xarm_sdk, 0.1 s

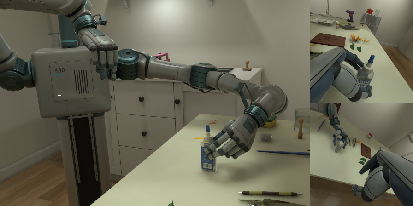R 416 119 265, 0 0 -100, 83 56 0, 15, tips 15 24 122, 15 71 123, 6 36 87, -9 31 78, -18 32 70. L 540 366 64, -32 -72 -62, -91 41 -1, 49, tips 15 -15 122, 23 -79 123, 6 -79 123, -9 -31 78, -18 -33 70. Camera 1310 95 400, -96 16 -24, 18 98 -6
right.set_servo_cartesian([416.1, 119.4, 264.9, 180.0, -0.1, 123.9])
right.set_gripper_position(134)
right.move_thumb(15.1, 24.0, 121.9)
right.move_index(15.2, 70.8, 123.1)
right.move_middle(6.3, 36.5, 87.0)
right.move_ring(-8.5, 31.0, 78.3)
right.move_little(-18.1, 32.1, 70.3)
left.set_servo_cartesian([540.2, 366.3, 64.1, -179.5, -52.0, -114.4])
left.set_gripper_position(445)
left.move_thumb(15.3, -15.4, 121.9)
left.move_index(23.3, -78.8, 122.9)
left.move_middle(6.1, -79.3, 122.9)
left.move_ring(-8.8, -31.5, 78.1)
left.move_little(-18.4, -32.8, 69.9)

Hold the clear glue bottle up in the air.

right.set_servo_cartesian([415.9, 119.5, 264.9, 180.0, 0.0, 123.9])
right.set_gripper_position(135)
right.move_thumb(15.2, 24.3, 121.8)
right.move_index(14.8, 71.5, 123.2)
right.move_middle(6.2, 35.9, 86.6)
right.move_ring(-8.6, 30.9, 78.0)
right.move_little(-18.2, 31.9, 70.5)
left.set_servo_cartesian([539.4, 364.0, 61.9, -179.5, -52.0, -114.4])
left.set_gripper_position(440)
left.move_thumb(15.5, -15.4, 121.9)
left.move_index(23.3, -78.0, 123.0)
left.move_middle(6.0, -79.5, 123.0)
left.move_ring(-8.9, -31.5, 77.8)
left.move_little(-18.1, -33.0, 70.2)
